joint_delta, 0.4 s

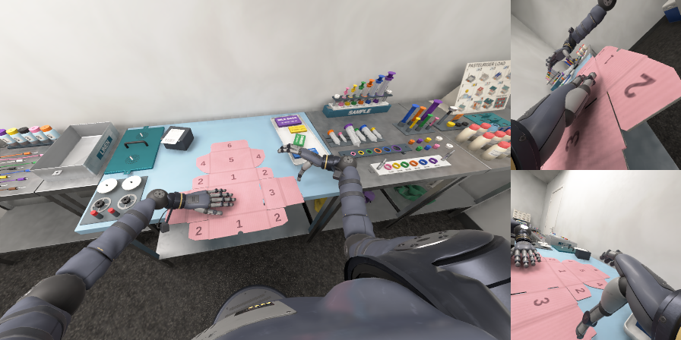R joints 12 21 25 77 92 -80 -60, 537 -319 947, 28 67 -68, 67 37 64, 96, tips 15 -29 113, 21 122 114, 4 122 116, -13 122 112, -29 118 91. L joints 41 26 -62 66 111 -58 -96, 503 30 826, 5 -38 -92, 20 91 -37, 30, tips 56 -104 74, 26 -143 97, 5 -153 102, -17 -145 98, -40 -123 85. Torso joints 785. Base. Head -19 50. Camera 123 -25 1492, 61 -21 -76, -33 -94 0

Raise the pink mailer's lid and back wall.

R519485518442517532681500t500509505i500486509m500486509r500486509l500487511 L494492503484500501486499t500500500i500500501m500500500r500500499l500500500 B500500500 E501500
